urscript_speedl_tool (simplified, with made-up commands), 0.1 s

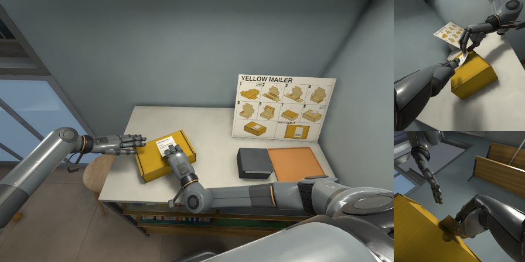R -107 592 379, -35 49 80, -30 -86 41, 0, tips 17 41 123, 24 54 124, 6 53 124, -13 47 120. L -298 605 371, 16 98 8, -85 18 -49, 28, tips 59 -103 74, 33 -142 96, 6 -153 101, -21 -141 101. Base. Head -17 50. Camera 693, 0 77 64, 100 0 0

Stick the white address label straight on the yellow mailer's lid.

right: speedl(in_tool([0.000, 0.000, 0.000, 0.00, 0.00, 0.00]), a=5)
right: rq_move(255)
right: set_thumb([0.000, 0.000, 0.000])
right: set_index([0.000, 0.000, 0.000])
right: set_middle([0.000, 0.000, 0.000])
right: set_ring([0.000, 0.000, 0.000])
left: speedl(in_tool([0.017, -0.087, 0.039, 0.00, 0.00, 0.00]), a=5)
left: rq_move(179)
left: set_thumb([0.000, 0.000, 0.000])
left: set_index([0.000, 0.000, 0.000])
left: set_middle([0.000, 0.000, 0.000])
left: set_ring([0.000, 0.000, 0.000])
set_base([0.000, 0.000, 0.00])
set_head([0.00, 0.00])
